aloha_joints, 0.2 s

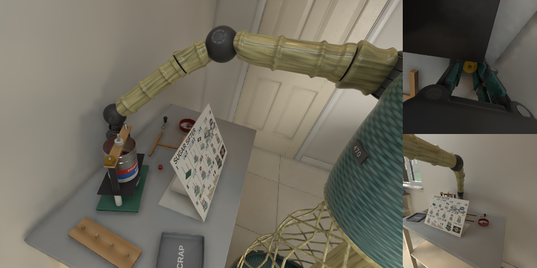R joints 90 12 36 54 -51 -48 108, 931 -159 24, 0 0 -100, 99 15 0, 26. Torso joints 799. Base. Camera 488 408 720, 12 -78 -61, -96 -26 14
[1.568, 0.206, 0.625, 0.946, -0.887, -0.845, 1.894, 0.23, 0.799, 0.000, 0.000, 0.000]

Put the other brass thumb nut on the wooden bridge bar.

[1.567, 0.206, 0.624, 0.944, -0.885, -0.846, 1.896, 0.14, 0.799, 0.000, 0.000, 0.000]
